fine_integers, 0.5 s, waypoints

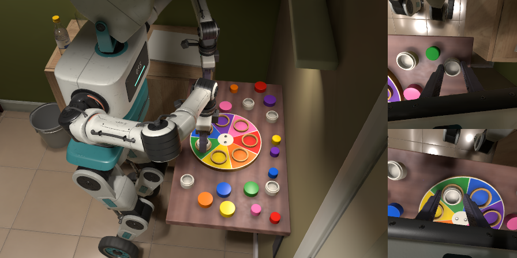R 376 -50 41, 0 0 -100, -11 99 0, 57. L 320 262 25, 0 0 -100, -29 96 0, 45. Base. Camera 527 -854 1094, -14 62 -77, 97 22 0
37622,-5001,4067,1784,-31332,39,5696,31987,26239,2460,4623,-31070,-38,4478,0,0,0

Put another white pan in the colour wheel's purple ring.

37330,-6813,8469,1779,-31332,41,6396,33760,22988,6496,4035,-31175,-12,3679,-1,1,0
